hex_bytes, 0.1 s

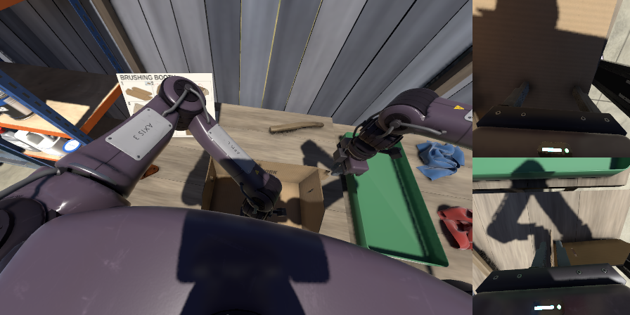R 356 517 246, 0 100 0, -13 0 -99, 18. L 58 665 102, 0 100 0, -13 0 -99, 90. Base. Camera 680, 0 87 50, 100 0 0

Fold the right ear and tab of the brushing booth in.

82580F8AD8147FD7EAD598007FC8018008008002E7800800800
